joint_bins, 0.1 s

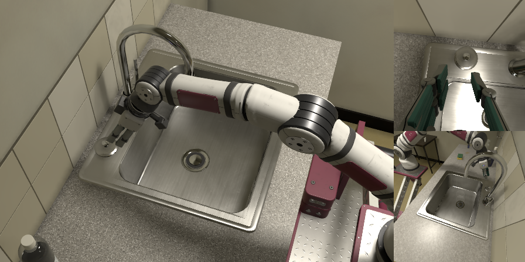R joints 86 51 -13 55 17 49 -17, 270 -785 1032, 3 -46 -89, -99 -10 2, 37. Torso joints 385. Camera 939 -335 2090, -56 -20 -80, -33 94 0

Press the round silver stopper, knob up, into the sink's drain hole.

130 137 127 113 129 133 134 78 128
